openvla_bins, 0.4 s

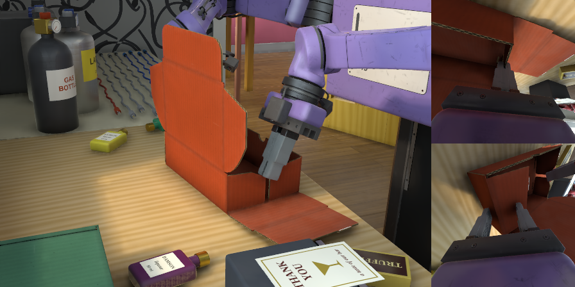R -27 -38 970, 16 94 -29, 41 -34 -85, 54. L 89 44 798, -36 93 9, 58 29 -76, 2. Base. Camera 1119, 0 -93 -36

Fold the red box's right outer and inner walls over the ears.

129 131 127 176 117 161 146 128 128 128 128 128 128 0 128 128 128
